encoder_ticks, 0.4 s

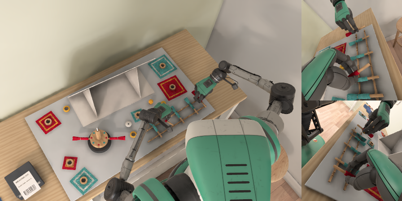R joints 45 73 -69 78 130 -68 -106, 379 -377 861, -1 11 -99, 0 99 11, 7, tips 15 35 125, 24 57 126, 6 58 125, -10 40 60, -21 40 54. L joints 32 10 -55 95 45 -64 -16, 379 -140 890, -4 -10 -99, -30 95 -8, 8, tips 15 -34 125, 24 -57 125, 6 -57 126, -10 -43 56, -22 -42 51. Torso joints 346. Base. Camera -45 374 2261, 35 -33 -88, -57 -82 8
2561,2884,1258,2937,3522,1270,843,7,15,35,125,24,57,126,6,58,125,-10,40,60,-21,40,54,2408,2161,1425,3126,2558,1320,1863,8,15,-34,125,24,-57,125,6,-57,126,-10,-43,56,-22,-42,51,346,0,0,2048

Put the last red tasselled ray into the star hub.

2622,2889,1244,3097,3482,1375,1046,0,17,52,118,22,47,122,5,50,122,-10,41,57,-21,40,52,2301,2259,1507,3315,2384,1236,2176,0,15,-52,119,22,-50,122,6,-47,122,-10,-43,56,-22,-42,51,346,0,0,2048
